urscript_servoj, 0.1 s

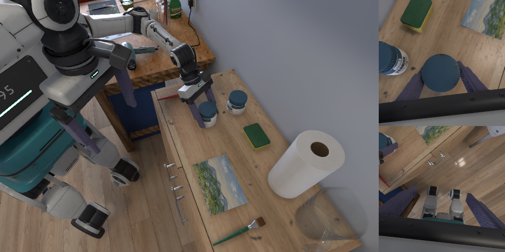R joints 123 1 -88 81 -58 97 -98, 367 66 301, 0 0 -100, 0 -100 0, 128. L joints 26 70 -31 113 64 -68 19, 497 355 37, 45 -12 -89, -25 -97 0, 76. Torso joints 321. Camera 642 -98 673, -25 50 -83, 91 42 -2
servoj([2.1435, 0.0174, -1.5443, 1.4144, -1.0081, 1.6853, -1.7044]) # right
rq_move(0) # right
servoj([0.4624, 1.2225, -0.5395, 1.9732, 1.1160, -1.1835, 0.3293]) # left
rq_move(104) # left
set_torso([0.321])

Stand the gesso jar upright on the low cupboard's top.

servoj([0.4569, 1.2238, -0.5403, 1.9708, 1.1139, -1.1768, 0.3282]) # left
rq_move(124) # left
